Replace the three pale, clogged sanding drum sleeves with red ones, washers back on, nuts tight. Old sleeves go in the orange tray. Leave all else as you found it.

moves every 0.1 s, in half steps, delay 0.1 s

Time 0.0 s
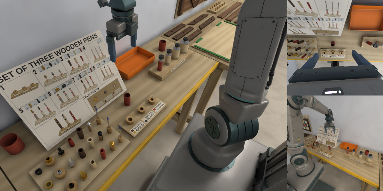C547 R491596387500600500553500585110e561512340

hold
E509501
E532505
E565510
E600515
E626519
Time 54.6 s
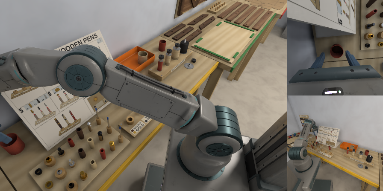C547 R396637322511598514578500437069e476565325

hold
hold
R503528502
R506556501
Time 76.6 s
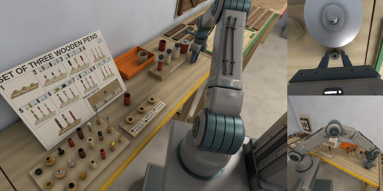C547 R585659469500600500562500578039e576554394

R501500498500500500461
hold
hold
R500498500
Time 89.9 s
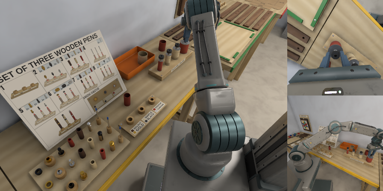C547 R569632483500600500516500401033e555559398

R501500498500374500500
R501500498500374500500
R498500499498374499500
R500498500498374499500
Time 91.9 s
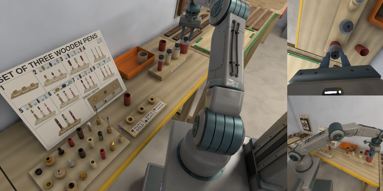C547 R570632483500600500401500512033e577558396

hold
R498500499
hold
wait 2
R498500499500550500500
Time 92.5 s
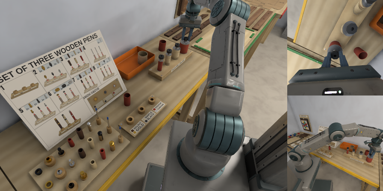C547 R570632483500600500400500507025e578559396

R498500499500600500500
R498500499500624500500
R498500499500624500500
R497500501500624500500
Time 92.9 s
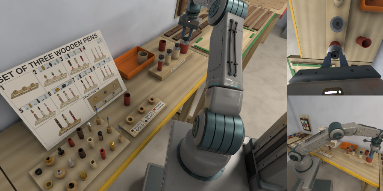C547 R570632483500600500419500559025e575558396

R497500501502626501500
R497500501502626501500
R497500501502626501500
R496498502502626501500
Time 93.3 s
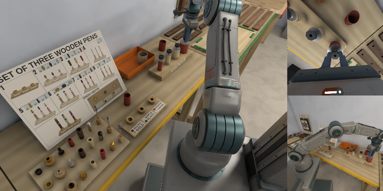C547 R570632483500600500495500600025e570557396

R496498502502626501500
R496498502502626501500
R496498502502626501500
R496498502502626501500
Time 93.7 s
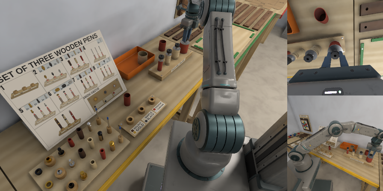C547 R570632483500600499575500566025e566556397

R496498502502626501500
R498498503502626501500
R498498503502626501500
R498498503502626501500
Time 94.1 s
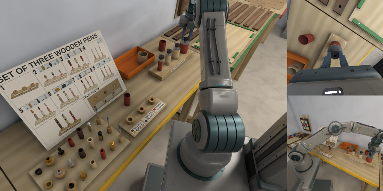C547 R570633483500600499599500483025e561557397

R500498504502626501500
R500498504503626499500
R500498504503626499500
R501498503502626501500
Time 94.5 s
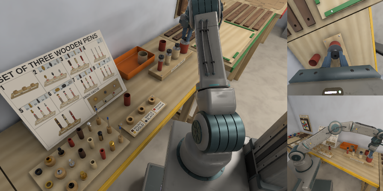C547 R569633483500600499548499412025e556558398

R499498502502626501500
R499498502503626499500
R499498502502626501500
R499498502502626501500
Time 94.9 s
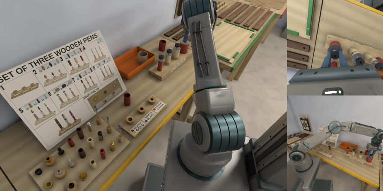C547 R570633483500600499461499408025e552560398

R499498502500626500500
R499498502502626501500
R499498502502618501500
R497498501500576500500
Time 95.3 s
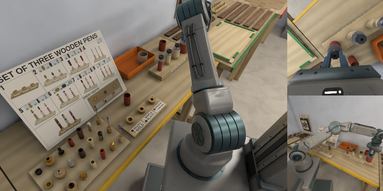C547 R570633483500600500404500473025e549562399

R497496501500530500510
R497496501500504500508
R498498499500492500500
R501502498500450500500
